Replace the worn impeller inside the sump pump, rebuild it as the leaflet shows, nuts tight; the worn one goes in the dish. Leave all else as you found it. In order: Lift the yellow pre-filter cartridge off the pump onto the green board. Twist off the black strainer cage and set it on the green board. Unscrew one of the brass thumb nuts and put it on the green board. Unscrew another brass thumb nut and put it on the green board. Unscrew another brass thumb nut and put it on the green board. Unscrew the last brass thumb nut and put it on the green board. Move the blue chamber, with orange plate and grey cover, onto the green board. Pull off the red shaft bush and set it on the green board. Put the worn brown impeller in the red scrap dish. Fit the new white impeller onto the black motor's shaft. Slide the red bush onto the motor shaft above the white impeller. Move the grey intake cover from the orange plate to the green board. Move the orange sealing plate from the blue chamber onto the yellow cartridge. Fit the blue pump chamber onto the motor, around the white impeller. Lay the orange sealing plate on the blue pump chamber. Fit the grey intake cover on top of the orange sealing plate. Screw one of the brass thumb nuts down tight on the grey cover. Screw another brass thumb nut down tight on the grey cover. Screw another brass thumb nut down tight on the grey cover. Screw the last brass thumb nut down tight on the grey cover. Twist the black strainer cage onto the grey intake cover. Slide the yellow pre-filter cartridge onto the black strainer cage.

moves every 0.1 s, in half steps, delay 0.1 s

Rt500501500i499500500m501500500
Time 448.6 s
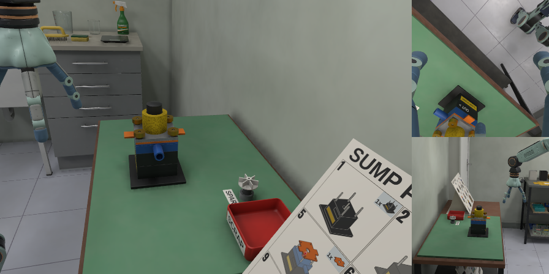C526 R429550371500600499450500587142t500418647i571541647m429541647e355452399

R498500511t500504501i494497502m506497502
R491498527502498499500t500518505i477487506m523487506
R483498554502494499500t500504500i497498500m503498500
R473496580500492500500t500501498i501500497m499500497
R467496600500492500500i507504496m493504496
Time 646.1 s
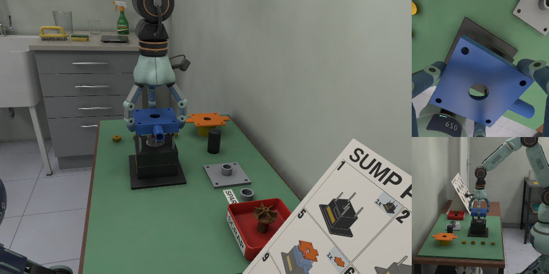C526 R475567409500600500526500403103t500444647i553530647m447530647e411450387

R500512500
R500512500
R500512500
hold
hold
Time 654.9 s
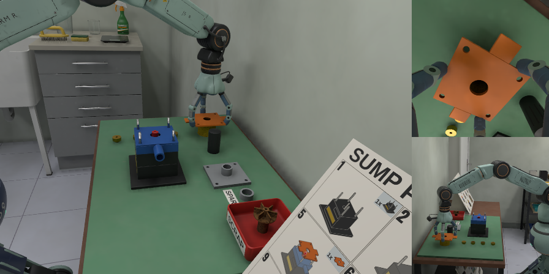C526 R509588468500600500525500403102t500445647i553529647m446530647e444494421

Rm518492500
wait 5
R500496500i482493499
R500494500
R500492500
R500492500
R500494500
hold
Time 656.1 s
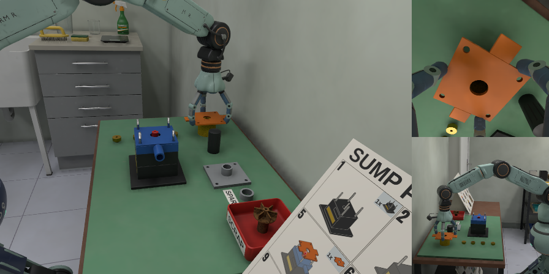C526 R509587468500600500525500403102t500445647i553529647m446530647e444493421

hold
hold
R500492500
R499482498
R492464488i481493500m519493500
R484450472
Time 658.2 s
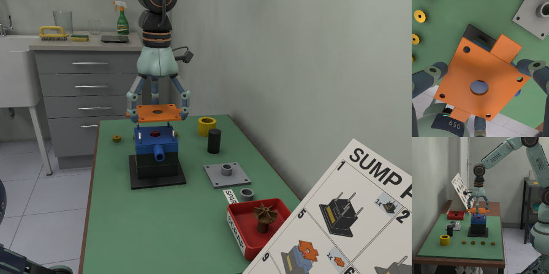C526 R476562411500600501525501403102t500445647i553530647m446530647e410450387

R497514495
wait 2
Ri480494500m519494500
hold
R500500500
R502504499
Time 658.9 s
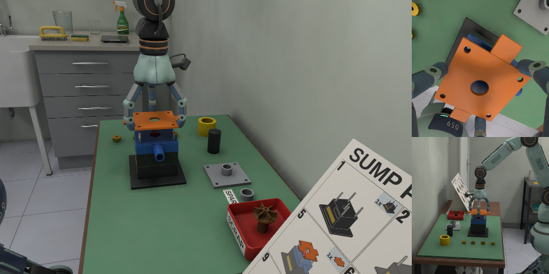C526 R475565410500600500525500403102t500446647i553531647m446531647e411450386

R502510499
R500512500
R500512500
R500510500
R500510500
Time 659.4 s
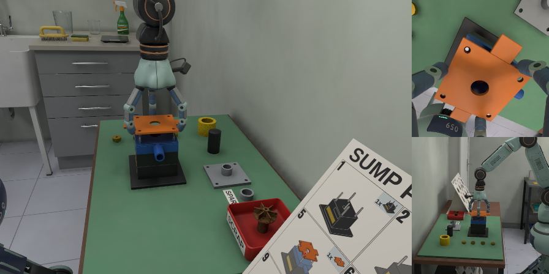C526 R476568410499600500525500403102t500446647i553531647m446531647e412451387

hold
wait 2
R498500501
R498502501
hold
hold
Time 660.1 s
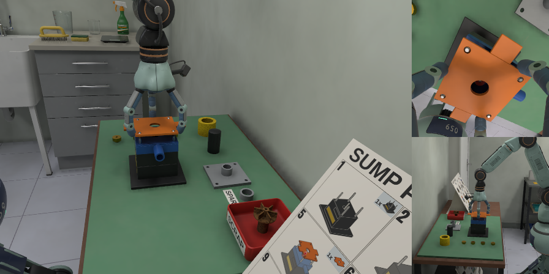C526 R475569410500600500525500403102t500446647i553531647m446531647e413451387

hold
R500510500
R500520500
R500524500
R500522500
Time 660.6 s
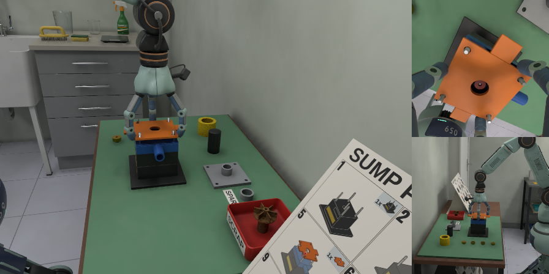C526 R475572410500600500525500403102t500446647i553531647m446531647e414452388

R500514500
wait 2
Rt500504500i490496501m510497501
Rt500499500i500500501m500500501
R500500500t500498500i502501500m498501500
Rt500496500i503502500m497502500
Rt500488500i506504500m494504500
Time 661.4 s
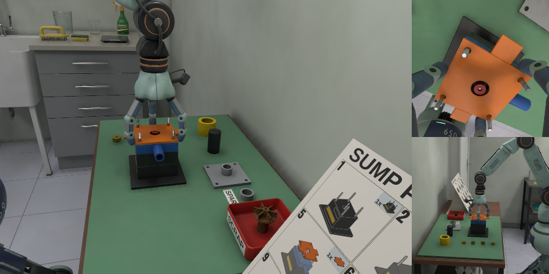C526 R475574410500600500525500403106t500445647i554531647m445532647e416453388

Ri507504500m493504500
Rt500492499i503502499m497501499
Rt500496499i500500499m501499499
Rt500496500i501500500m500500499
Ri502501500
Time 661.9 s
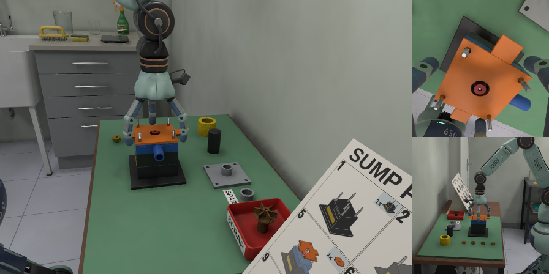C526 R475574410500600500525500403122t500432646i560535647m439535647e416453388

hold
hold
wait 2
R500486500
R500470500
R500460500
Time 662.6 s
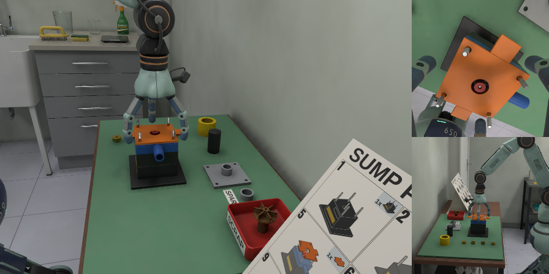C526 R475571410500600500525500403126t500429647i562536647m439536646e414452388

R502454499t500504500i497498500m503498501
R512450500t500505500i495497501m506496501
R525452498t500505500i497498500m505497500
R541466497i497498500m504498500
R553480497t500507500i497498500m503498500
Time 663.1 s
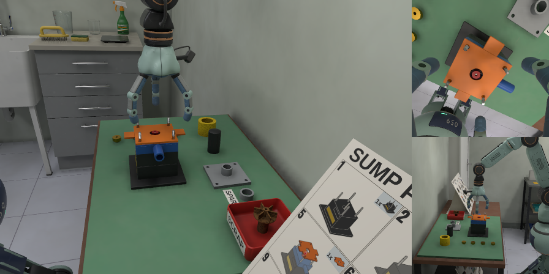C526 R479560410500600500525500403116t500434647i558533647m444532647e410450386

R559494495i497498500m504498500
R559500495t500507500i492495500m504498500
R559504495t500506500i492496500m504498500
R559508495t500507500i493496500m508495500
R559514495t500506500m504498500
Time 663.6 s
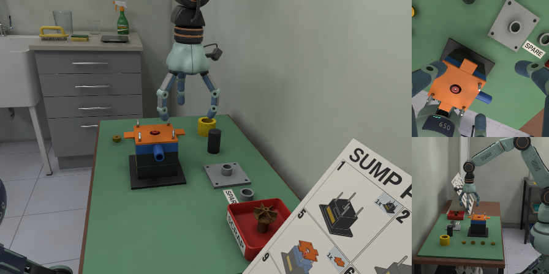C526 R495558408499600500525500403099t500444647i549528647m449530647e420455388

R556520495t500506500i497498500m508495500
R552528495t500505500i496498500m504498500
R547534496t500506500i492495500m508495500
R543542496t500504500i492495500m504497500
R536546496t500504500i492496500m508495500
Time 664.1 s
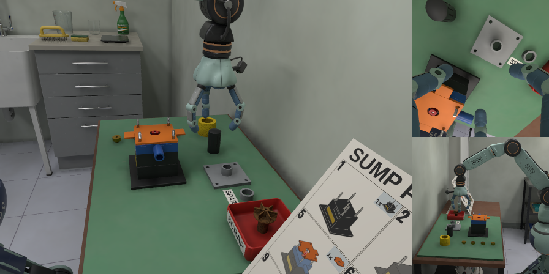C526 R510567407499600500525500403078t500453647i541523647m459523647e435466390

R529550498t500505500m504498500
R527552497t500510500i495497500m509495500
R524554496t500505500i495497500m505498500
R523554499t500509500i491494500m509495500
R519552500i495497500m505497500
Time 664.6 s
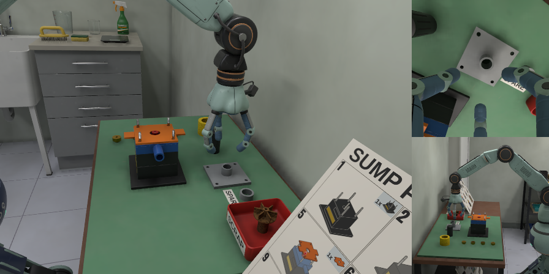C526 R518581407499600500525500403059t500463647i532519647m468519647e445476391

R516542499t500506500i495497500m505497500
R511524498t500503499i496498499m503498499
Rt500507498i490494497m509495497
Rt500503499i496498499m504498499
R498500501t500507498i492496497m508495497
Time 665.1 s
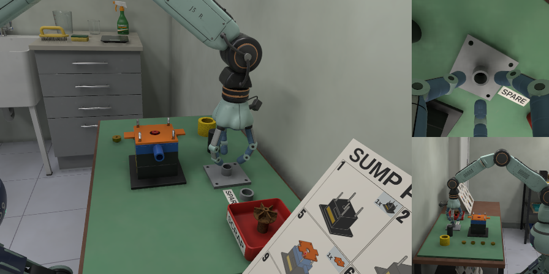C526 R520587406499600500525500403040t500471646i524514646m476514645e448480391

Rt500497501i504502501m496502501
hold
Rm495503502
hold
hold
hold
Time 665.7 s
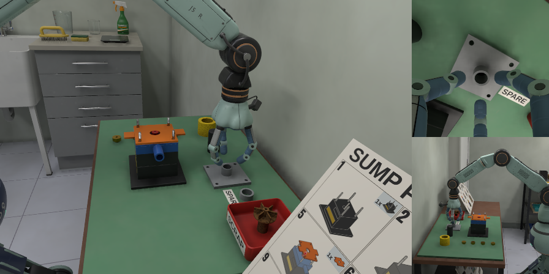C526 R520587407500600500525500403045t500469646i526515646m474515646e448480391

R500512500t500502499i498499499m502499499
R502534499t500506498i492496497m508495497
R502544499t500504500i497498500m504498500
R502534499i498499501m502499501
R500518500t500502502i499500502m501499502
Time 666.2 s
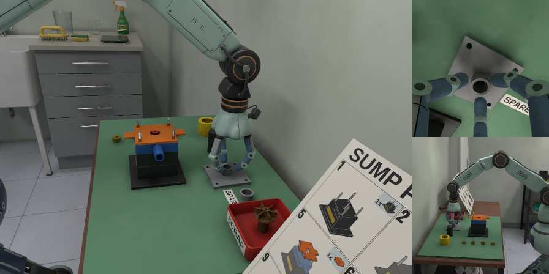C526 R520595406499600500525500403036t500474646i522513646m478513646e450484392

R500506500t500503501i498499501m503498501
Rt500504500i497498500m504498500
Rt500506500i496497500m505497500
Rt500505500i496498500m504497500
Rt500505500i496498500m502499500
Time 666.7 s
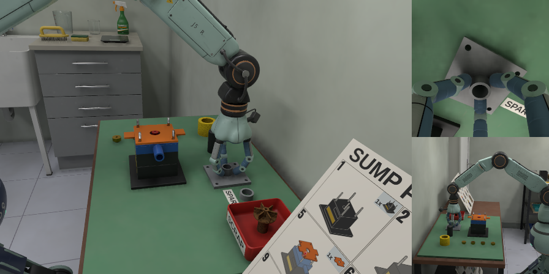C526 R520595406500600500525500403027t500479647i519511646m482510647e450484392

Rt500500499i498499500m500500499
Rt500506497i494496497m508496496
Rt500511495i488493494m514492493
Rm513492494
hold
hold
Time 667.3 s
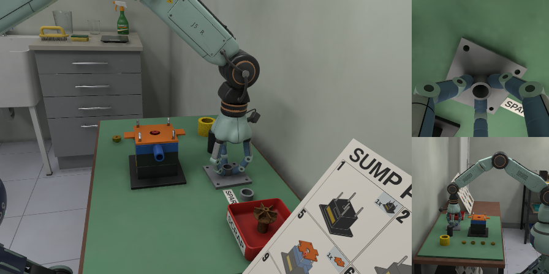C526 R520595406500600500525500403023t500481646i517510646m484510646e450484392

R500492500
R498480501t500509496
R494454502
R487428501
R471404502t500511496i487493493m512491494
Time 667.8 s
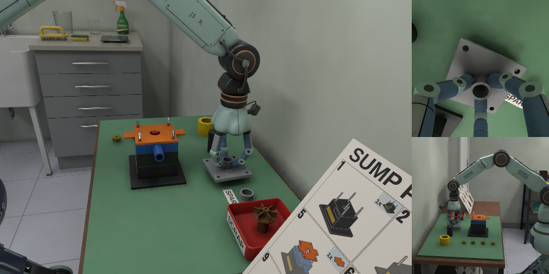C526 R520588407500600500525500403023t500481646i517510646m484510646e448481392

R454390503500502500500t500512495i485492492m514490493
R438390504t500513494i483491491m515489491
R425398506i484492491
R410416508
R395436511499502503500
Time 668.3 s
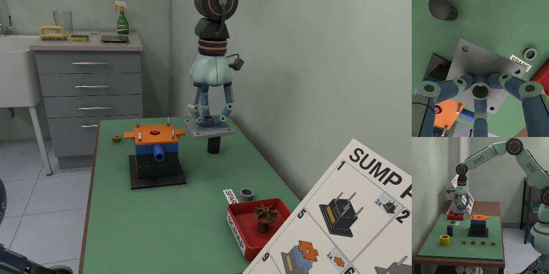C526 R504561408501600500524500403022t500481646i517509646m484510646e431462389

R385464510
R383490511
R413520509500502500500
R447540506
R477534501
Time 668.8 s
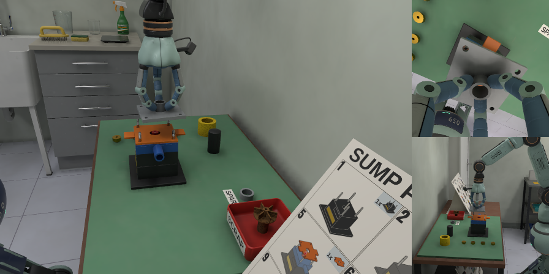C526 R477557410501600500523500403022t500481646i517509646m484509646e408449385

R493518500
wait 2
R500500500
hold
R500502500
R498506501501504502500
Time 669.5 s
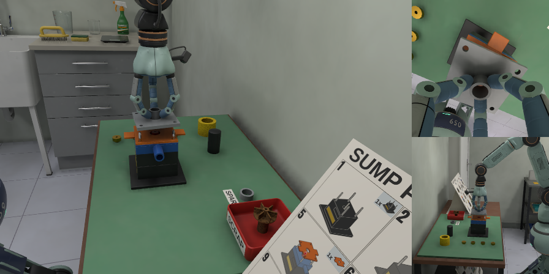C526 R475561410500600500523500403022t500481646i517509646m484509646e408449386

R497510499501508502500
R499514498500508500500
R500516500
R500516500
R500514500
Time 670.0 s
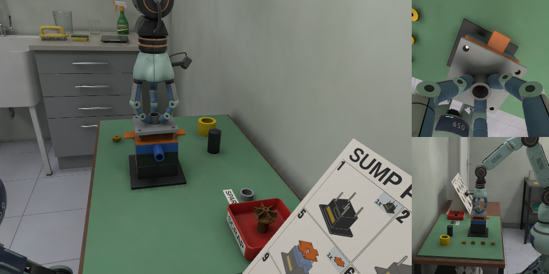C526 R475565410500600500518500402022t500481646i517510646m484509646e410450386

hold
hold
hold
R500500500500498500500
R500502500500496500500
hold
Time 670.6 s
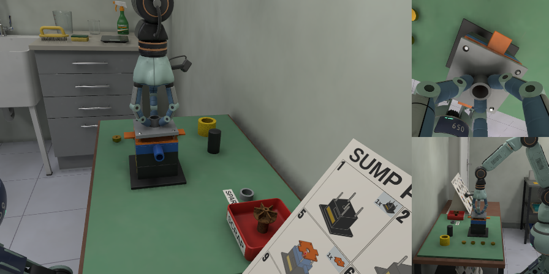C526 R475566410500600500519500402022t500481646i517510646m484509646e411450387

hold
hold
R500506500
R500512500
R500514500
R499514498
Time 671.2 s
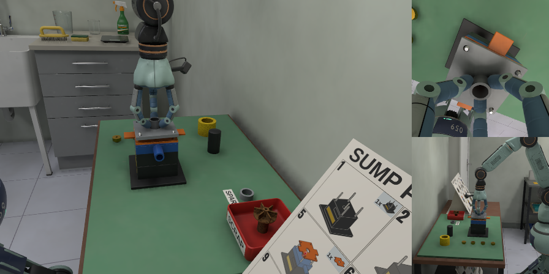C526 R475568410500600500520500402022t500481646i516510646m484509646e412451387

hold
R498504501
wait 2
R500502500t500510496i488493494m511492494
Rt500503499i496498499m504497499
Rt500499500i501501500m499500500
Rt500497500i503502500m498501500
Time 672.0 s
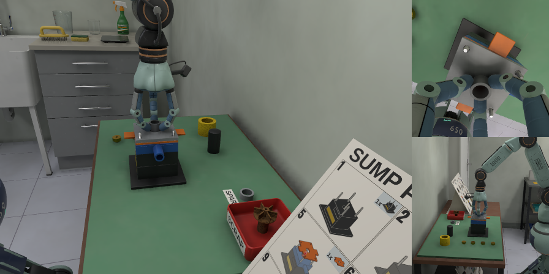C526 R475569410500600500520500402024t500480647i518511646m483510647e413451387

Rt500495500i504502500m496502500
Rt500491500i508504500m492505500
Rt500493500i506503500m493504500
R500498500m496503500
hold
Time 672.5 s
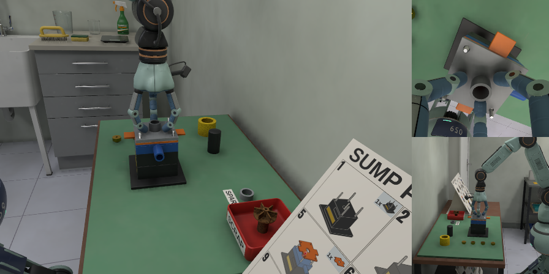C526 R475569410500600500520500402041t500471647i525514646m476514646e413451387

hold
hold
R500474500
R499450503500498500500
R502452518500482500500t500504499i496497499m505497499
R508470538500460500500t500502500i498499500m501499500
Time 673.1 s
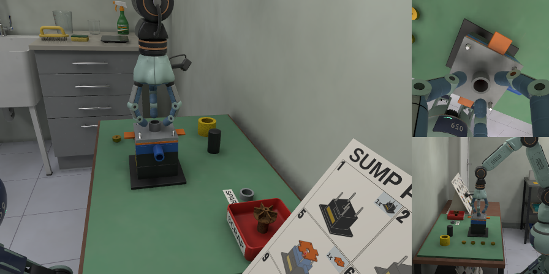C526 R475564410500600500520500402042t500471647i525515646m475515646e410450386

R515494567498436501500t500505499i495497499m506497498
R517510589500418500500t500499501i501501501m499500501
R517520596500408500500t500499501i501500501
R517528589502406499500
R514536572502408499500m499501500
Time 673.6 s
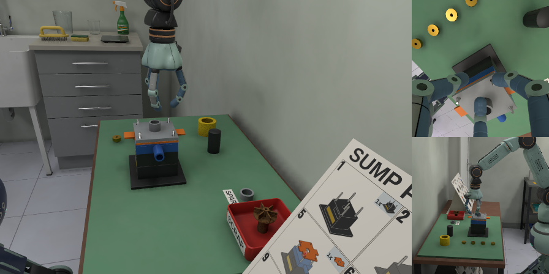C526 R478562429500600499574500433037t500473647i523513646m478513646e415453393

R511544557502408499500
R513558556502406499500
R511572562502406499500
R511578564502408499500
R511574562502412499500
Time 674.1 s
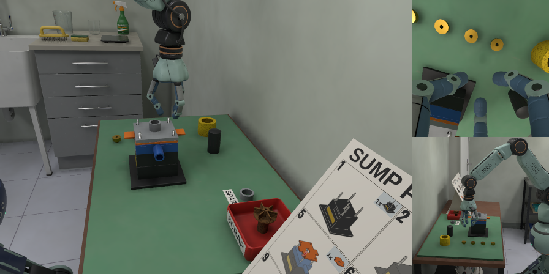C526 R482579448500600500597500523038t500473647i524513647m477514647e427466408

R510558548502428499500
R507540533500448500500
R504520517500472500500
hold
R500498500502500499500
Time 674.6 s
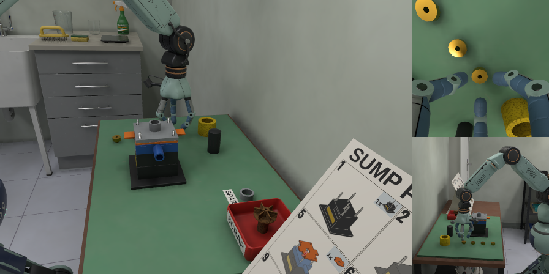C526 R484590458499600499574501567038t500473647i524513647m477514647e432474415

hold
R500504500t500502500i499500500m501499500
R496524498t500505498i495497498m505497498
R493540497t500506500i496498500m504498500
R496536498t500505500i496498500m503498500
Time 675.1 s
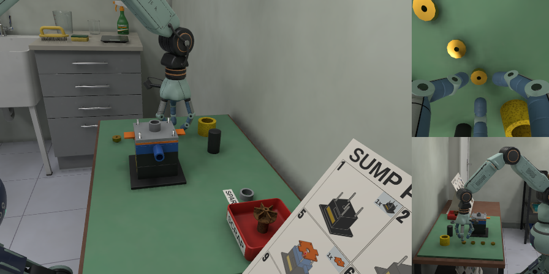C526 R483593458500600500575500567033t500476646i521512646m479512646e433476416

R499522498t500504501i497499501m502498501
Rt500505500i496498500m503498500
R500502500t500505500i496498500m504498500
Rt500506500i496497500m504498500
Rt500501500i499499500m501500500
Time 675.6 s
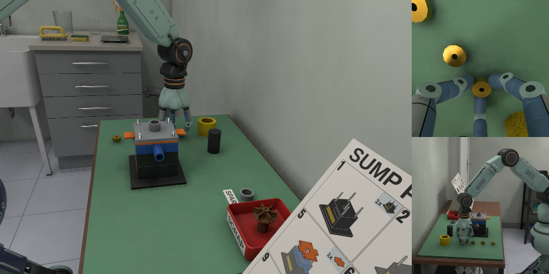C526 R483597458500600500575500567023t500482647i517510647m483510646e434477416

Rt500505497i494496497m505497497
Rt500508495i489493494m510493494
Rt500512494i486491492m514492493
R500494500t500511495m513492493
R499484498500496500500i487492493
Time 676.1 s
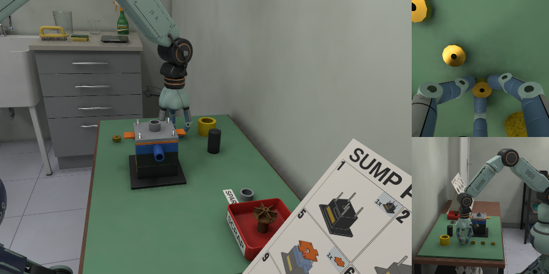C526 R483598458500600500575500567020t500484646i516510646m484509646e434477416

R500466488500480500500
R503444475500460500500
R504424452500432500500
R504414433500410500500
R505412423500402500500
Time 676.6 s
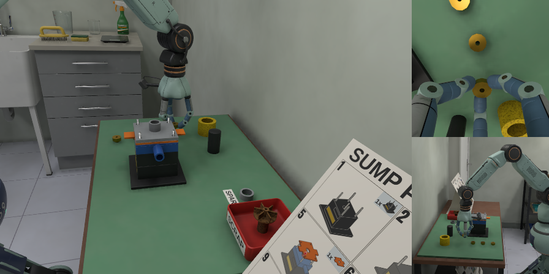C526 R484586452500600500551500586020t500484646i516509646m484509646e430469410

R504416421500400500500
R505428430499400498500
R505444437499400498500
R504456426498400501500
R507460407498400501500
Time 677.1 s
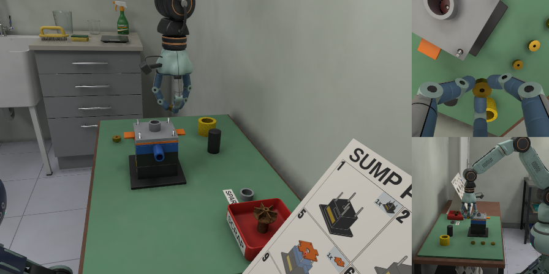C526 R485564430500600501452500588019t500484646i516509646m484509646e419456394

R508466395499400498500
R506472396499402498500
R503492417499420498500
R505510445499444498500
R503514472498470501500
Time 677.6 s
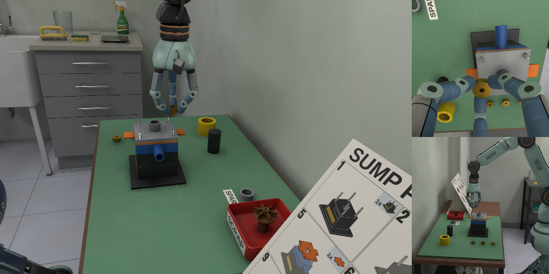C526 R487558407500600501404500529019t500484646i516509646m484509646e414452386

R502510492
R500506500
hold
hold
R502512499
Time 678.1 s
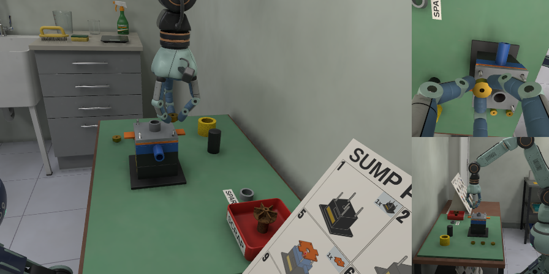C526 R487560403500600500401500516019t500484646i516509646m484509646e415452385

R503524498
R503526498
R500522500
R498516501
R500512500t500510496i486493493m513494494
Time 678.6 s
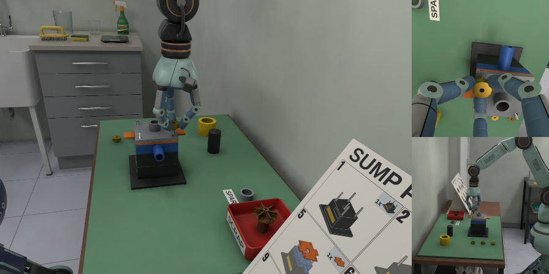C526 R487566403499600500401499516019t500484646i516509646m484509646e418454386

hold
R500502500
hold
hold
R500506500
R500514500500508500500
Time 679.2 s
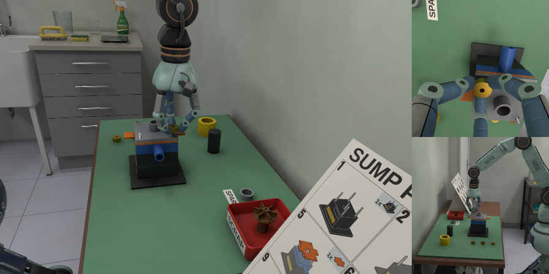C526 R487567403500600500401500516020t500484646i516510646m484510646e419454386

R500510500500550500500
R500504500500594500500
R500502500500612500500
R500502500500616500500m512491493
R501502502500618500500
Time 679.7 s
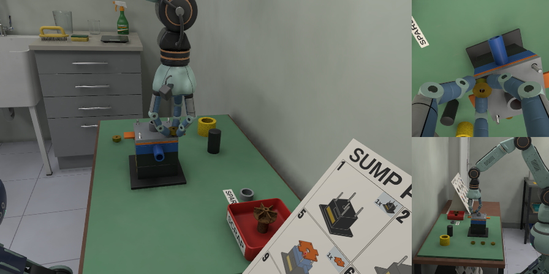C526 R487568403500600500426500567019t500484646i516509646m485510646e420454386

R501502502501618502500
R501502502501618502500t500510495i485495493
R504502502501618502500
R504502502500618500500
R504502502500620500500i484496493m510492495
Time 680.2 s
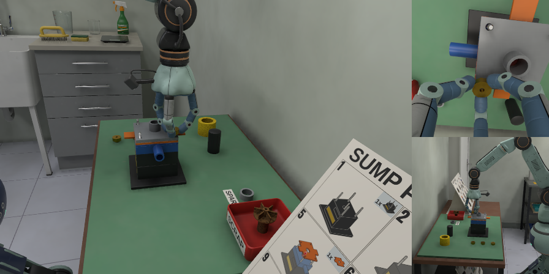C526 R487568403500600500537500593019t500483647i517508646m485509645e419454386

R504502502500618500500
R506502501500618500500
R506502501500616500500
R506502501500618500500
R506502498500618500500
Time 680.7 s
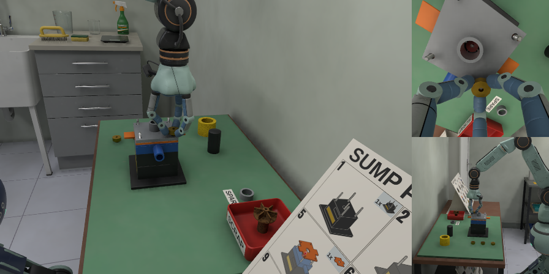C526 R487569403500600500598500519020t500483647i516508646m484508646e420454386

R506502498502618499500
R506502498502618499500
R505502497500618500500
R503502498500616500500i487497494m512495494
R503502498500616500500
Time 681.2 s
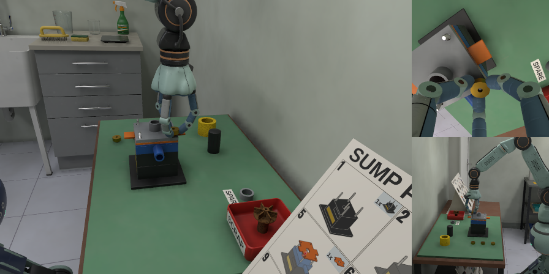C526 R487569403500600500561500421019t500482647i515508646m483507646e420455386

R503502498500618500500
R502502496498618501500
R502502496498618501500
R502502496500610500500t500509496i491497496m510496495
R501500497500564500500t500503499i497499499m504498499
